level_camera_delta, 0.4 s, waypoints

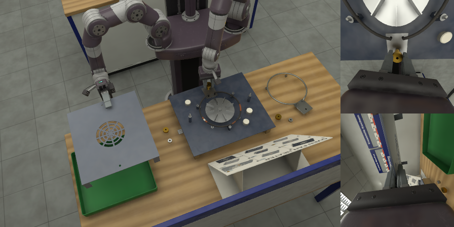R -342 1059 671, 33 -6 -94, 2 100 -5, 8. L 104 1167 845, 0 100 0, -99 0 -14, 25. Base. Camera 1277, -6 86 51, 100 7 0

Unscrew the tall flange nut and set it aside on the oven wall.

R500498500497500499492 L500500500500391500475
